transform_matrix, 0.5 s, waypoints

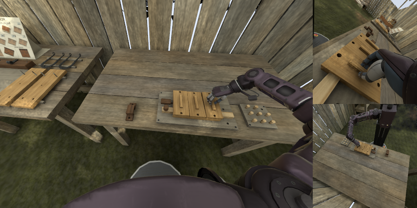R 441 -344 69, -2 5 -100, 18 98 4, 12, tips 13 27 104, 20 52 106, 5 52 105, -9 35 47, -18 35 43. Base. Camera 123 -8 536, 58 -4 -82, -7 -100 0
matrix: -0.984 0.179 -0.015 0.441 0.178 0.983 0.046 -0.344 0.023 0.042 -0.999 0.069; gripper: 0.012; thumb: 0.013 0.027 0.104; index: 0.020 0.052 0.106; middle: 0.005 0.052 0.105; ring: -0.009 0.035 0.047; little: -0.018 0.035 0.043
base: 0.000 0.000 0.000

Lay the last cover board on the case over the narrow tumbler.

matrix: -0.983 0.181 -0.015 0.441 0.180 0.982 0.049 -0.341 0.024 0.046 -0.999 0.064; gripper: 0.000; thumb: 0.014 0.036 0.101; index: 0.019 0.047 0.103; middle: 0.005 0.047 0.103; ring: -0.008 0.035 0.048
